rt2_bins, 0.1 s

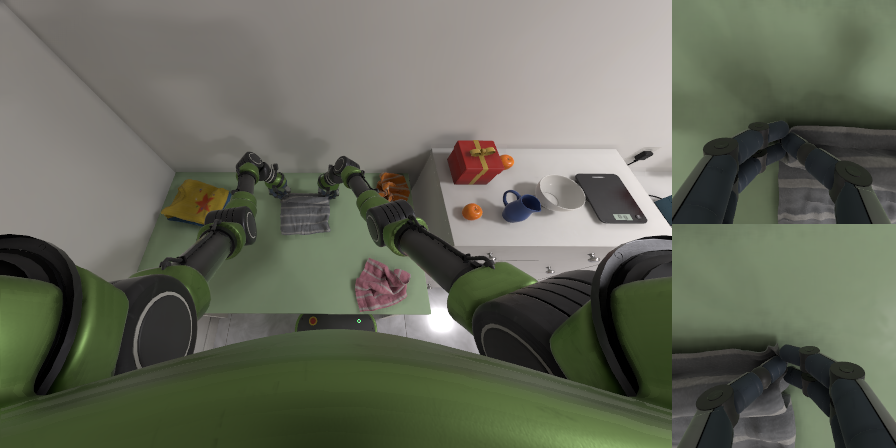R 666 33 807, 13 0 -99, -2 -100 0, 0, tips 0 -7 145, 12 5 147, -12 5 147. L 668 254 808, 8 2 -100, 0 -100 -2, 0, tips 0 7 145, 12 -4 146, -12 -5 146. Base. Head 0 64. Camera 98 2 1683, 43 0 -90, 0 -100 0

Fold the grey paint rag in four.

0 128 128 128 128 128 128 206 128 123 128 128 133 128 128 132 128 128 129 128 128 128 128 206 128 133 129 128 123 128 128 124 128 128 128 128 128 128
